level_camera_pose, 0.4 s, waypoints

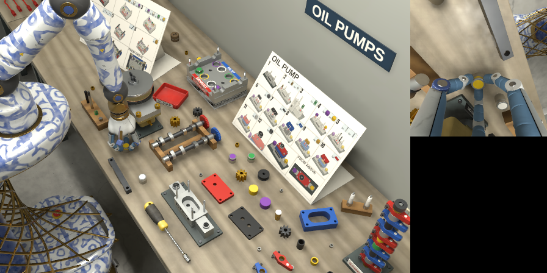R -262 1210 1042, 0 100 0, -89 0 45, 22, tips 0 -20 147, 16 9 147, -16 9 147. Base. Camera 1236, 0 74 67, 100 -1 0
R434802510500600500411500545022t500500500i500500500m500500500 B500500500

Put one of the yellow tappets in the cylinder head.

R435799510500600500411500545006t500509496i487493494m512493494
